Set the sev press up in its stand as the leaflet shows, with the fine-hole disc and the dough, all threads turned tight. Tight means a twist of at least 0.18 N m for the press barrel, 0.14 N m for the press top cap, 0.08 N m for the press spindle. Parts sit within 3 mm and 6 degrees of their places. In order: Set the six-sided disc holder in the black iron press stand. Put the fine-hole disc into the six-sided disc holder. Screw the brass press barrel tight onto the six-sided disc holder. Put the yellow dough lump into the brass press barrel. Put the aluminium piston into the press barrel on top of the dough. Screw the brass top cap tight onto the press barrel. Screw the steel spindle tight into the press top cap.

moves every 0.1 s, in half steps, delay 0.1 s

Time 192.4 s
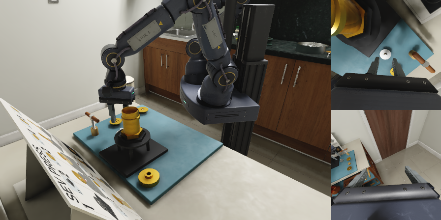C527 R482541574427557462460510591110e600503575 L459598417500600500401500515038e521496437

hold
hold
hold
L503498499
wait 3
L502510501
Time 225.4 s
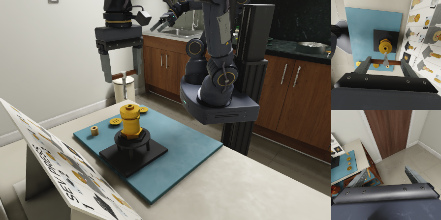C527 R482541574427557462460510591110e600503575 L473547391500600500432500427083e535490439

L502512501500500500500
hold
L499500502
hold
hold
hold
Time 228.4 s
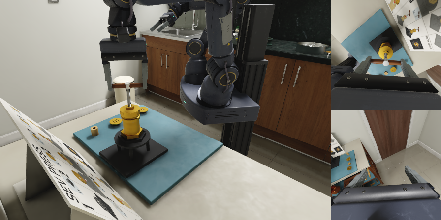C527 R482541574427557462460510591110e600503575 L474554391500600500400500508083e537491436

L501500503500572500500
L502500501500530500500
L502500501500508500500
hold
hold
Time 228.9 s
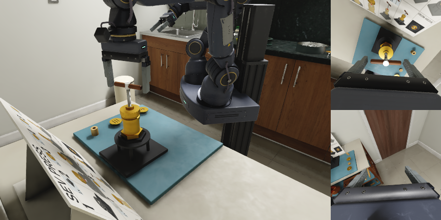C527 R482541574427557462460510591110e600503575 L474555391500600500409500541110e538491435

hold
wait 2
L495498475
L495498453
L516500454
L540500478500498500500
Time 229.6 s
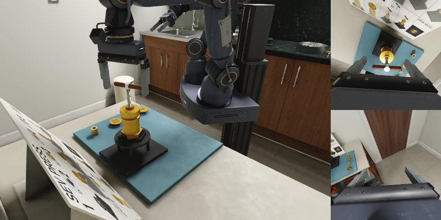C527 R482541574427557462460510591110e600503575 L474555384500600500409500540110e535493433

L545498527499486502500
L539498569500474500500
L548498578500466500500
L564498559500466500500
L575500524500466500500
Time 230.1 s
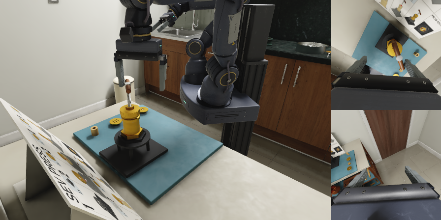C527 R482541574427557462460510591110e600503575 L487555396500600500402500519110e552487438

L570500495500466500500
L549500464501464498500
L521500450501466498500
L482500451500466500500
L453500465500466500500
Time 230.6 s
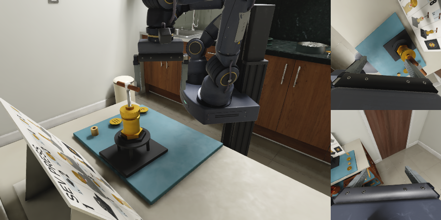C527 R482541574427557462460510591110e600503575 L496555388500600500401500489110e555487439

L430500492500464500500
L424502522500466500500
L434500556499466502500
L453500580499466502500
L489498589500466500500
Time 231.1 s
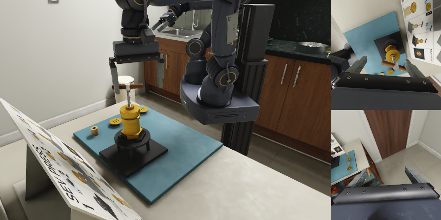C527 R482541574427557462460510591110e600503575 L479555395500600500409500459110e545488438

L518498585500466500500
L545498563500464500500
L559500534500464500500
L560500497500466500500
L547500468502466501500
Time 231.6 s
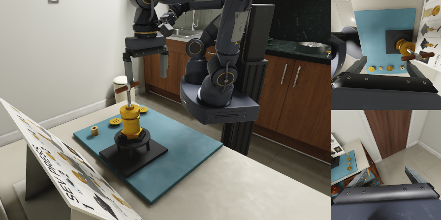C527 R482541574427557462460510591110e600503575 L489555408500600499426500433110e559486440

L516500445500464500500
L480500441500464500500
L446502453500464500500
L424502473500466500500
L412500505500466500500e414512502
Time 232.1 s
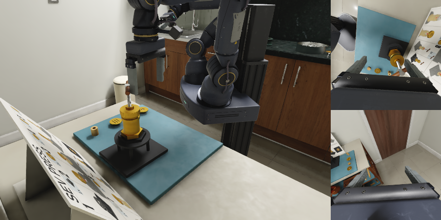C527 R482541574427557462460510591110e600503575 L483556396500600500450500413110e547487439

L418500535500466500500
L436498564499466502500
L468500578499466502500
L503498575500466500500
L530500560500466500500
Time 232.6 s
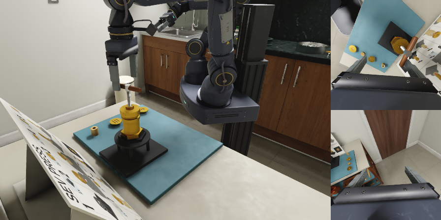C527 R482541574427557462460510591110e600503575 L470556410500600500479500402110e541487442

L551500528500464500500
L557500497500464500500
L544500462500464500500
L520500438500466500500
L485500428500466500500
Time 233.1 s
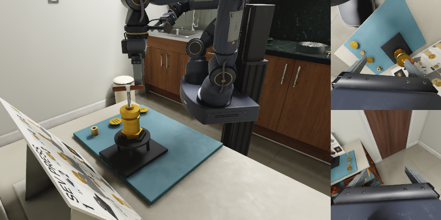C527 R482541574427557462460510591110e600503575 L480556407500600500510500400110e550486441

L464500428500468500500
L483500440500480500500
L514500449
L505498464
L474498476500500500488
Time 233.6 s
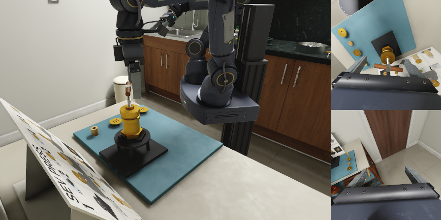C527 R482541574427557462460510591110e600503575 L478556392500600500525500403110e539489440

L470502489
L487502496
hold
hold
hold
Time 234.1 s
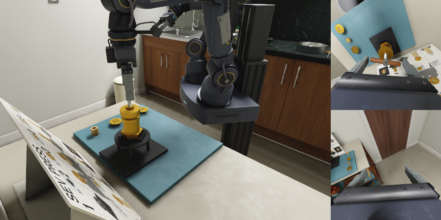C527 R482541574427557462460510591110e600503575 L474557391500600500525500403098e534490439

hold
hold
L503498504500512500500
L503498504500522500482
L503498504499518502500
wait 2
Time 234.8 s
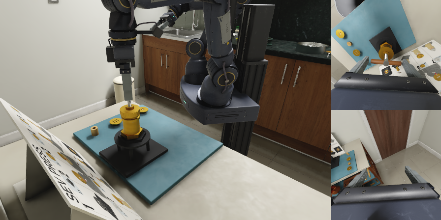C527 R482541574427557462460510591110e600503575 L474557391500600500515500401098e536490439

hold
hold
L501500503500504500500
L501500503500528500500
L502500501500554500500
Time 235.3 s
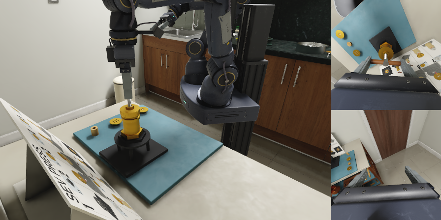C527 R482541574427557462460510591110e600503575 L474557391500600500512500401084e536490439

L502500501500568500500
L501500503500570500500
L501500503498568499500
L501500503500568500500
L501500503500562500500
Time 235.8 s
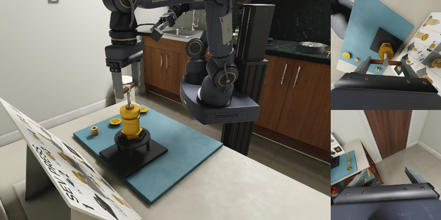C527 R482541574427557462460510591110e600503575 L474557391500600500455500411083e537490437

L501500503500552500500
L501500503500538500500
L501500503500528500500
L501500503500518500500
L502500501
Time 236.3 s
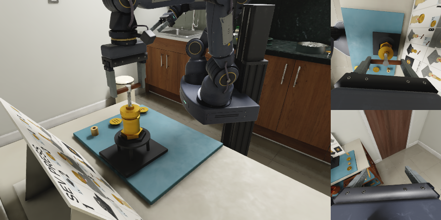C527 R482541574427557462460510591110e600503575 L474557391500600500427500432084e537491436

hold
hold
L502500501500504500526
hold
hold
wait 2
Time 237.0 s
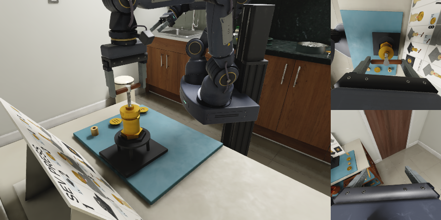C527 R482541574427557462460510591110e600503575 L474557391500600500426500433102e537491436

hold
hold
hold
L502490501
L504476502
L506458505496500503500
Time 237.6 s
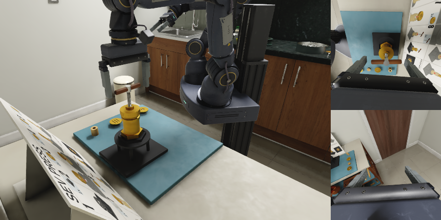C527 R482541574427557462460510591110e600503575 L474555391500600500425500434110e538490436

L513444511492500507500
L521438520487500513500
L529442528480500521500
L538452537478500527500
L546462543475500528500
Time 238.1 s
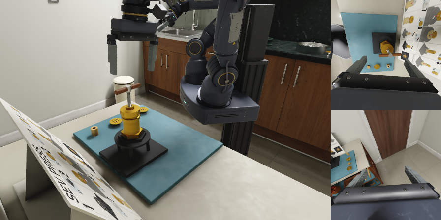C527 R482541574427557462460510591110e600503575 L480542396486598487427481435110e557486440

L543472539480500521500
L534484530489500513500
L520494519496500504500
hold
hold
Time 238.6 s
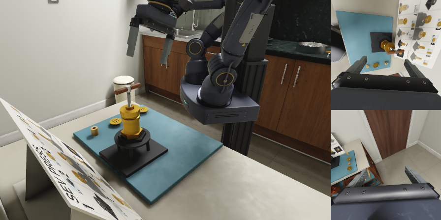C527 R482541574427557462460510591110e600503575 L487538403475594477429466438110e575488441

hold
hold
hold
hold
hold
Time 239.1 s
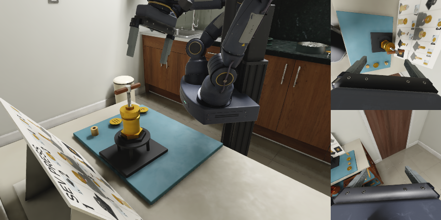C527 R482541574427557462460510591110e600503575 L487538403476594477429466438110e575488441

hold
hold
hold
hold
hold
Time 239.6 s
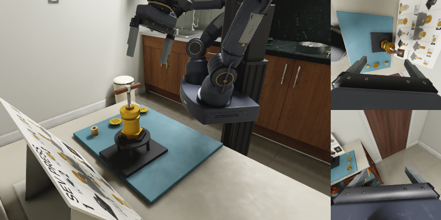C527 R482541574427557462460510591110e600503575 L487538403476594477429467438110e575488441

done
